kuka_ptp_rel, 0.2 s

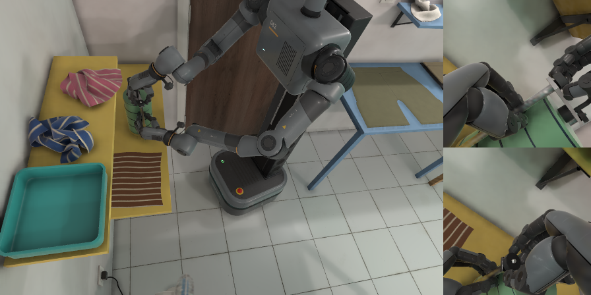R joints 30 16 -31 101 -4 -95 58, 618 -122 233, 6 -2 -100, 93 -36 6, 20, tips 17 27 123, 25 65 125, 6 61 124, -14 43 56. L joints 42 22 -74 68 67 25 76, 619 -122 149, 2 -100 1, -100 -2 0, 0, tips 18 -40 123, 24 -56 125, 6 -52 123, -14 -57 120. Torso joints 717. Base. Camera 768 619 1026, -36 -45 -82, -88 45 14

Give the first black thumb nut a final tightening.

R: GRIP(31.8)
R: SET_thumb({thumb_x 0.0, thumb_y -6.0, thumb_z 0.0})
R: SET_index({index_x 0.6, index_y 8.0, index_z -0.3})
R: SET_middle({middle_x 0.0, middle_y 8.9, middle_z -0.1})
R: SET_ring({ring_x -0.1, ring_y -1.0, ring_z 3.6})
L: GRIP(12.7)
L: SET_thumb({thumb_x -0.6, thumb_y 9.0, thumb_z 0.2})
L: SET_index({index_x 1.1, index_y -7.3, index_z -0.1})
L: SET_middle({middle_x 0.0, middle_y -8.3, middle_z 0.3})
L: SET_ring({ring_x -1.1, ring_y -6.1, ring_z 0.0})
